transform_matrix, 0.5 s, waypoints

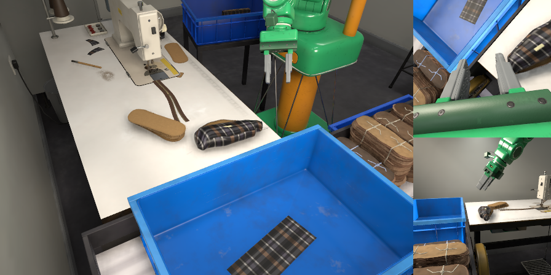R 519 407 951, 29 54 -79, 77 -62 -14, 42. Camera 1038 976 1391, -36 -67 -66, -88 47 0
matrix: 0.566 0.773 0.287 0.519 0.571 -0.619 0.539 0.407 0.594 -0.142 -0.792 0.951; gripper: 0.042

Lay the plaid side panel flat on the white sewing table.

matrix: 0.153 0.983 -0.104 0.579 0.767 -0.052 0.639 0.571 0.623 -0.178 -0.762 0.904
